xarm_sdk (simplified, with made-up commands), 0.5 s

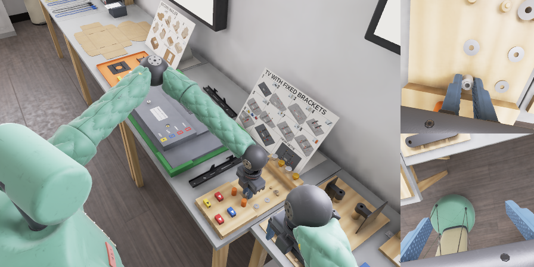R 519 -295 289, 0 0 -100, 0 -100 0, 110. L 696 28 20, 0 0 -100, 0 -100 0, 17. Camera 161 -462 1019, 39 61 -69, 84 -54 0
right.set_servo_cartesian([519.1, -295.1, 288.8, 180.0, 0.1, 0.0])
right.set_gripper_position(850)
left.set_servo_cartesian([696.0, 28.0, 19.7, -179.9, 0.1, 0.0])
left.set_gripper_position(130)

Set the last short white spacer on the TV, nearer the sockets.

right.set_servo_cartesian([519.0, -295.2, 288.9, 179.9, 0.1, 0.0])
left.set_servo_cartesian([687.7, 70.2, 96.0, -179.9, 0.0, 0.0])
left.set_gripper_position(71)
